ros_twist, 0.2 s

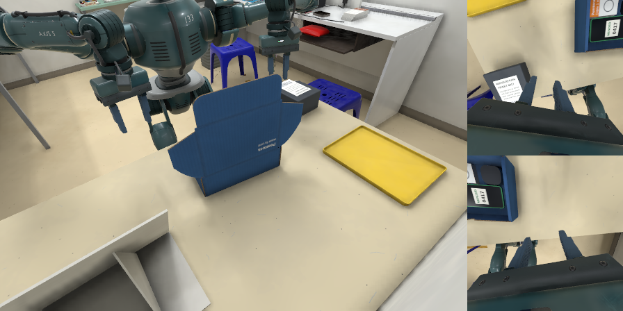R 462 -226 190, 2 -5 -100, 27 -96 5, 54. L 423 228 172, 14 -4 -99, -34 -94 -1, 34. Base. Camera 1021 -218 518, -67 30 -68, 46 89 -7

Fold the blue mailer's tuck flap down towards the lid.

right_twist: {linear: {x: 0.142, y: 0.067, z: 0.124}, angular: {x: -0.30, y: -0.14, z: 1.30}}
right_gripper: {position: 0.054}
left_twist: {linear: {x: 0.247, y: -0.061, z: 0.069}, angular: {x: -0.27, y: -0.67, z: -1.63}}
left_gripper: {position: 0.034}
cmd_vel: {linear: {x: -0.001, y: -0.002}, angular: {z: 0.00}}
